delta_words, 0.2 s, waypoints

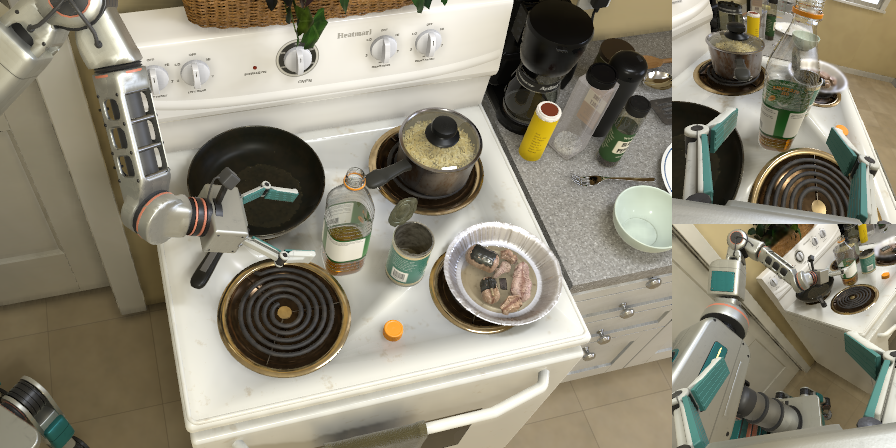R -435 831 185, 21 39 90, 88 32 -34, 144. L 19 1121 727, 88 42 23, 25 0 -97, 117. Camera 2185, 6 84 55, 100 -7 0

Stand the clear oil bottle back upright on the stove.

R right 0 tipaway 0 L left 9 up 4 near 2 tipaway 0
